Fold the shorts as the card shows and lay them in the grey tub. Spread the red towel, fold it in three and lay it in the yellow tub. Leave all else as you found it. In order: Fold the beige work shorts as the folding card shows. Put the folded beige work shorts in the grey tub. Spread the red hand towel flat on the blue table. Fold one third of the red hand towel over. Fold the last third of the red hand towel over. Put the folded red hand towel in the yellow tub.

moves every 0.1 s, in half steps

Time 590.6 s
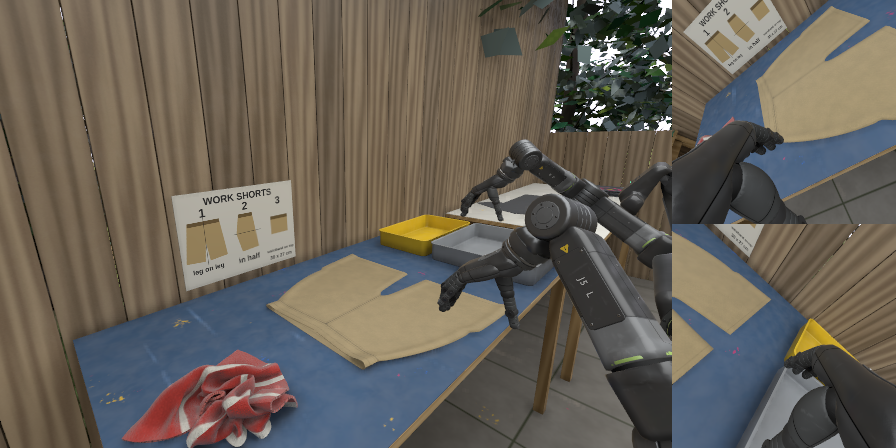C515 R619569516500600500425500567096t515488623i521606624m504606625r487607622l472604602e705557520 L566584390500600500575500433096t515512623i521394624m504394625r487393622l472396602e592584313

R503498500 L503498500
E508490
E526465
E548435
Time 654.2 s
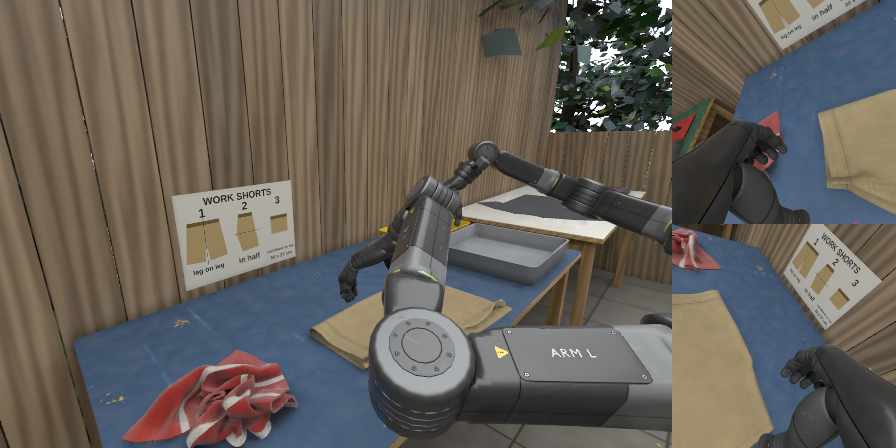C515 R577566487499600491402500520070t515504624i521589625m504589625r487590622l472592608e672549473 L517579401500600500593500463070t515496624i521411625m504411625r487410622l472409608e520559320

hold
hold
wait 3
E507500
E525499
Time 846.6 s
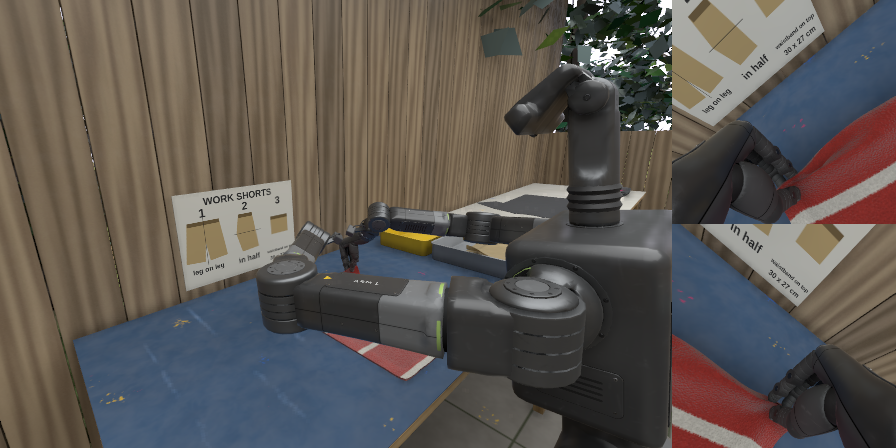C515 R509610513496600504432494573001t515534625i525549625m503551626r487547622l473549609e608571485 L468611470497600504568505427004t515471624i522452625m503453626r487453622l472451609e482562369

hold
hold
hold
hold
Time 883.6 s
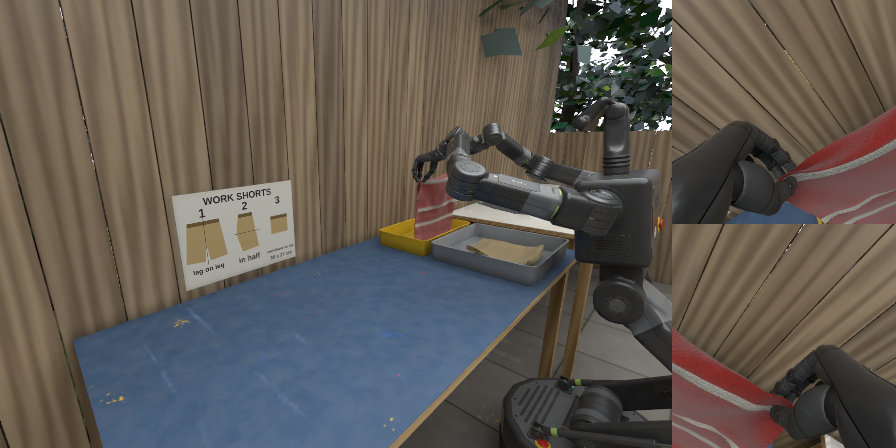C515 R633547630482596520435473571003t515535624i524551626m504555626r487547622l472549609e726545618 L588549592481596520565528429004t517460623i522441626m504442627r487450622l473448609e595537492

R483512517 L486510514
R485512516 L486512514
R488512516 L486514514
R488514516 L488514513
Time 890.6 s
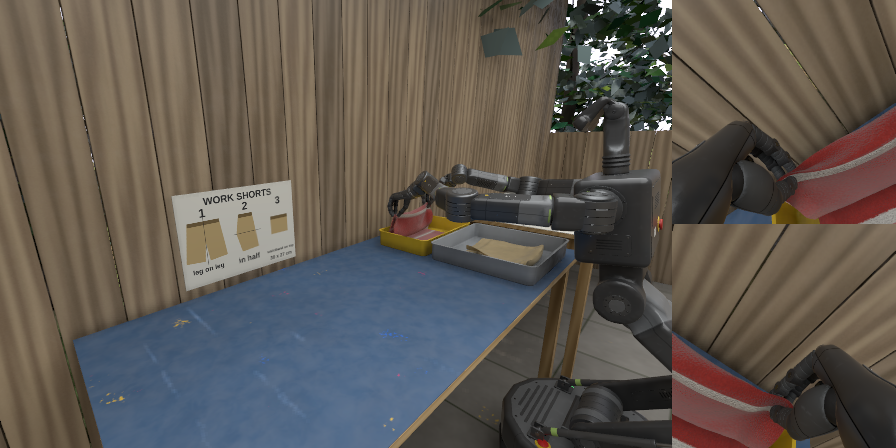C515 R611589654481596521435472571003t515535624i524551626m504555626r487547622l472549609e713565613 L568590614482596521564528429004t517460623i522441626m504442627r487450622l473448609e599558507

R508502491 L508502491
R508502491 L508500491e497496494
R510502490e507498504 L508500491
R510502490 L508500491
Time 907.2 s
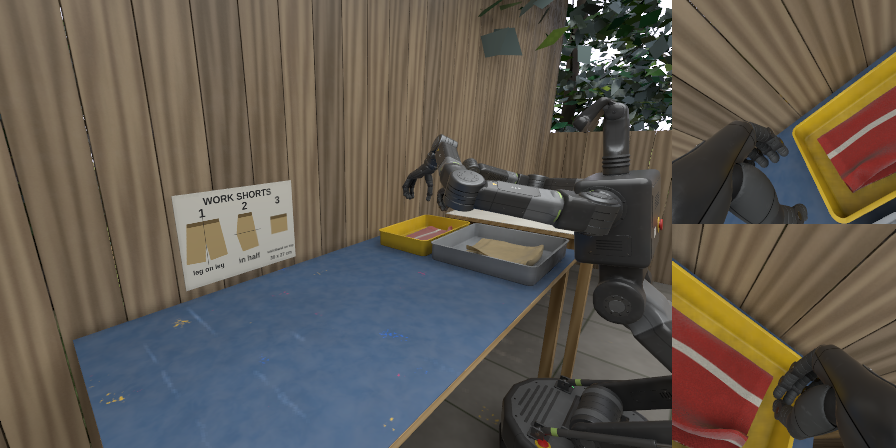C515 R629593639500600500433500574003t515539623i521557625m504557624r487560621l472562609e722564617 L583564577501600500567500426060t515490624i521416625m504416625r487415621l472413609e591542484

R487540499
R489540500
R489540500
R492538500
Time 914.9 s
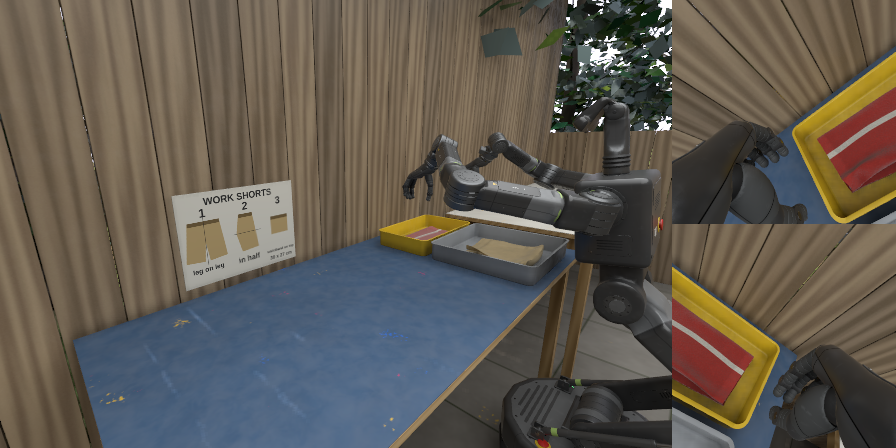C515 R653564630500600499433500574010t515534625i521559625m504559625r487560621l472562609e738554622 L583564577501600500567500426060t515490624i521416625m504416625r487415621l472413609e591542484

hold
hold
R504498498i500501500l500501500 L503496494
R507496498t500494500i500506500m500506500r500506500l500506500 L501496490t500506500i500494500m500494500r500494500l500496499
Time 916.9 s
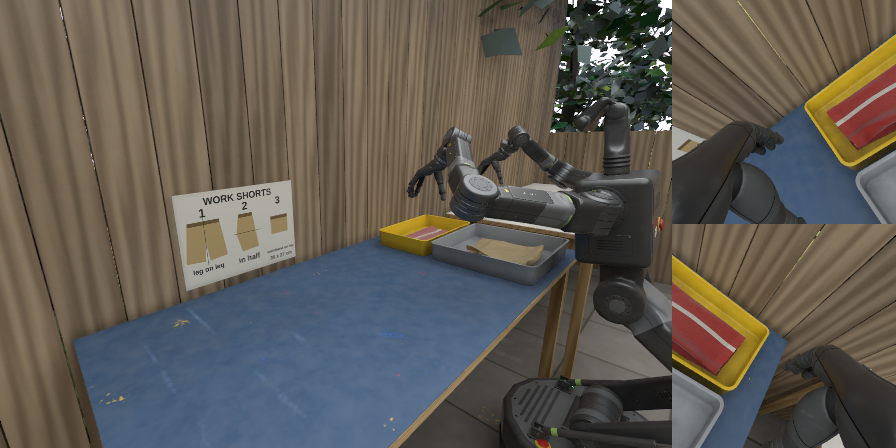C515 R674558629500600500432500573096t515488623i521601626m504606626r488607622l472605602e755553622 L584558549500600500568500427096t515512623i521394624m504393626r487393622l472396602e588544460

R530490498500498500500 L503488462
R528490497 L503490462
R530490498 L503490462500498500500
R530488498 L503490462e505496469
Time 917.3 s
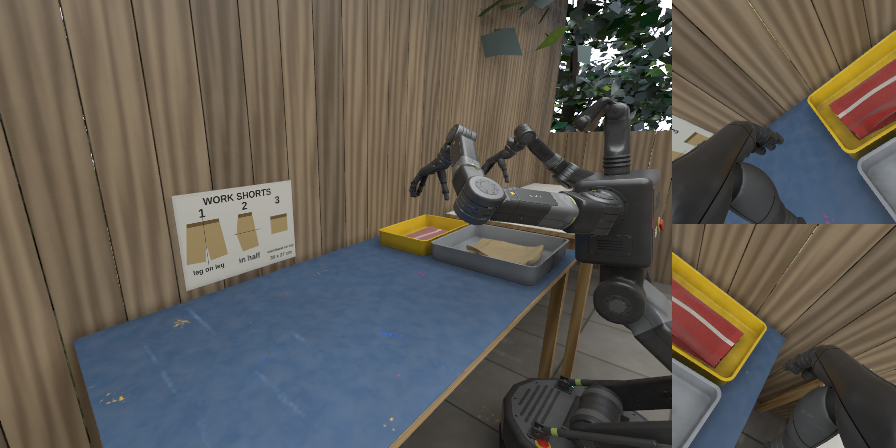C515 R680556628500600500431500573096t515488623i521601626m504606626r488607622l472605602e760553622 L584556541500600500568500427096t515512623i521394624m504393626r487393622l472396602e589544453

R527490498e525494497 L503490465e506494470
R524492498 L502490469
R520492497 L502492474
R517494497 L501494479
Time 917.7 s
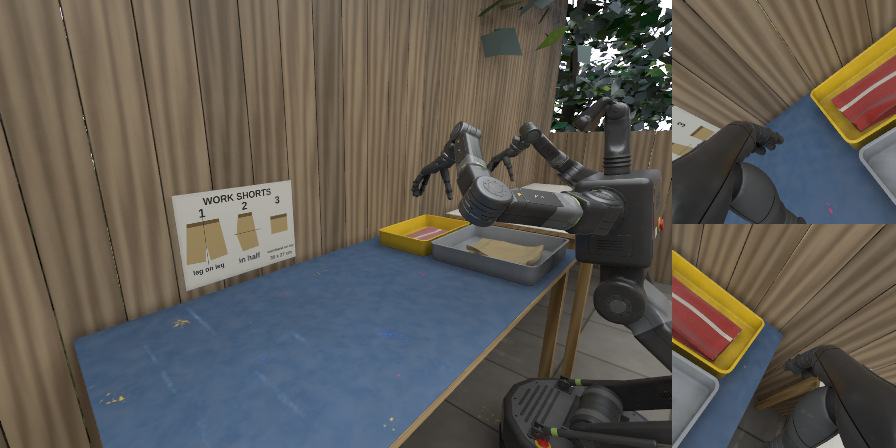C515 R685555628500600500431500573096t515488623i521601626m504606626r488607622l472605602e765552621 L585554534500600500569500427096t515512623i521394624m504393626r487393622l472396602e590544447

R513494498 L501494484
R510494498 L503496489
hold
L501498496
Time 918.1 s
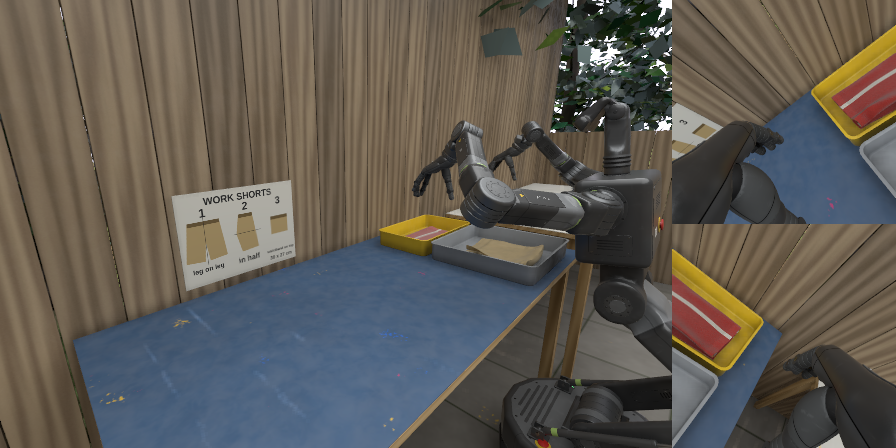C515 R686554628500600500431500573096t515488623i521601626m504606626r488607622l472605602e766552621 L585554532500600500569500427096t515512623i521394624m504393626r487393622l472396602e590544446

hold
hold
E500502
E500515
E500536
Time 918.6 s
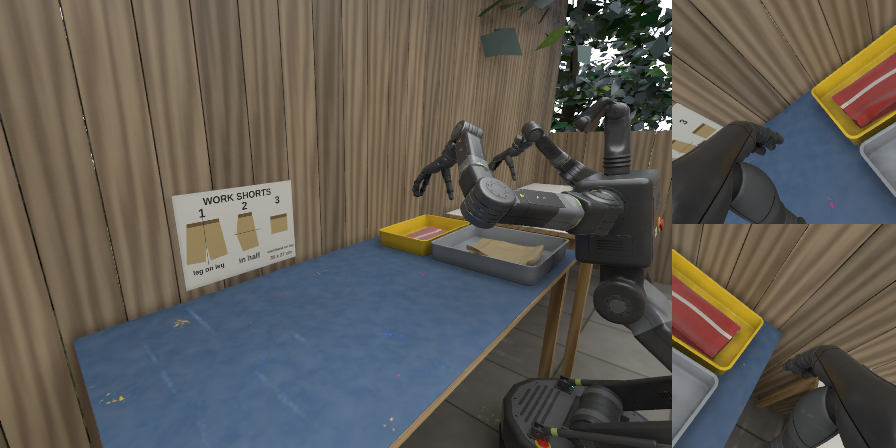C515 R686554628500600499431501573096t515488623i521601626m504606626r488607622l472605602e766552621 L585554532500600500569500427096t515512623i521394624m504393626r487393622l472396602e590544445

E500550
E500544
hold
hold
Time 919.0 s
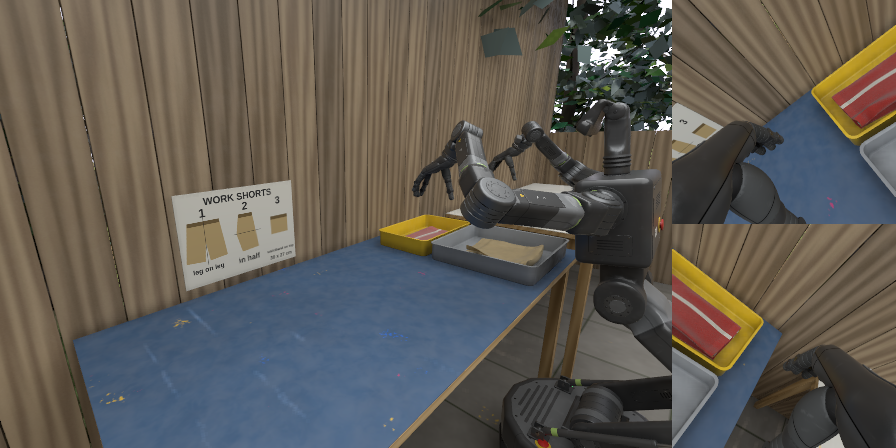C515 R686554628500600499431501573096t515488623i521601626m504606626r488607622l472605602e766552621 L585554532500600500569500427096t515512623i521394624m504393626r487393622l472396602e590544445

hold
hold
hold
hold
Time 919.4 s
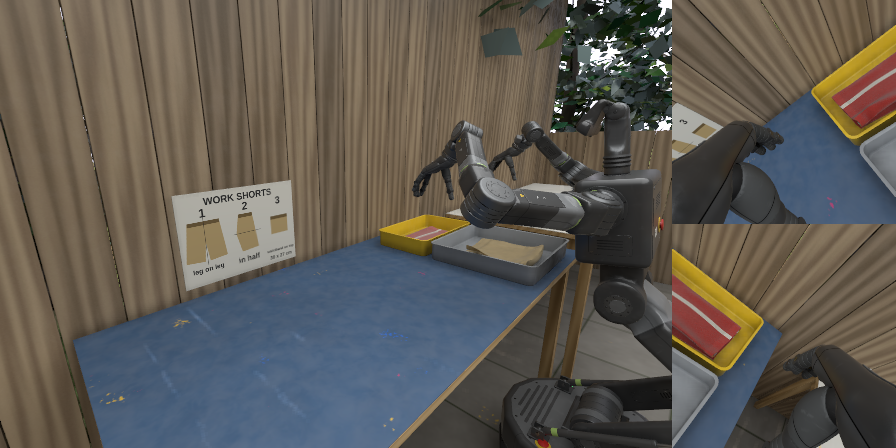C515 R686554628500600499431501573096t515488623i521601626m504606626r488607622l472605602e766552621 L585554532500600500569500427096t515512623i521394624m504393626r487393622l472396602e590544445

hold
hold
hold
hold
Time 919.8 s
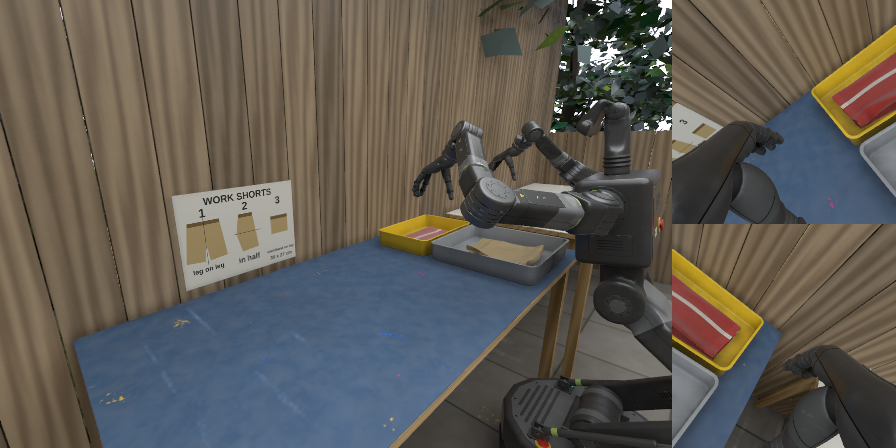C515 R686554628500600499431501573096t515488623i521601626m504606626r488607622l472605602e766552621 L585554532500600500569500427096t515512623i521394624m504393626r487393622l472396602e590544445

done
